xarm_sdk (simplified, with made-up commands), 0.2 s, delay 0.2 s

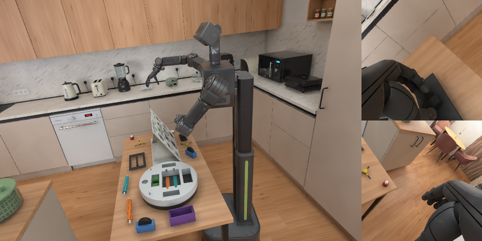R 537 -525 1225, 0 0 -100, 86 51 0, 81, tips 13 -10 103, 18 89 104, 3 90 105, -11 90 102, -24 88 86. L 309 -233 876, 0 0 -100, -23 97 0, 23, tips 13 -22 105, 20 -58 105, 5 -56 105, -9 -34 55, -18 -33 50. Base. Camera 186 1238 1661, 8 -91 -41, -99 -4 -11
right.set_servo_cartesian([536.6, -525.4, 1224.9, 180.0, 0.0, 120.5])
right.set_gripper_position(850)
right.move_thumb(12.6, -10.4, 103.3)
right.move_index(17.7, 89.0, 104.3)
right.move_middle(3.3, 89.6, 105.3)
right.move_ring(-10.5, 89.9, 102.2)
right.move_little(-23.7, 87.8, 85.8)
left.set_servo_cartesian([308.8, -232.7, 875.9, -179.9, -0.3, -166.7])
left.set_gripper_position(239)
left.move_thumb(12.8, -21.7, 104.6)
left.move_index(20.3, -57.7, 105.1)
left.move_middle(5.5, -56.3, 105.3)
left.move_ring(-8.6, -34.0, 55.2)
left.move_little(-18.1, -32.8, 50.1)
base.move(0.0, 0.0, 0.0)

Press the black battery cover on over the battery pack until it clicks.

right.set_servo_cartesian([536.7, -525.5, 1224.7, 180.0, 0.0, 120.5])
left.set_servo_cartesian([308.5, -232.1, 863.5, -180.0, -0.2, -166.7])
left.set_gripper_position(98)
left.move_thumb(12.9, -28.7, 104.6)
left.move_index(20.3, -51.2, 105.1)
left.move_middle(5.5, -48.3, 105.3)
left.move_ring(-8.7, -33.5, 55.4)
left.move_little(-17.9, -32.8, 50.2)
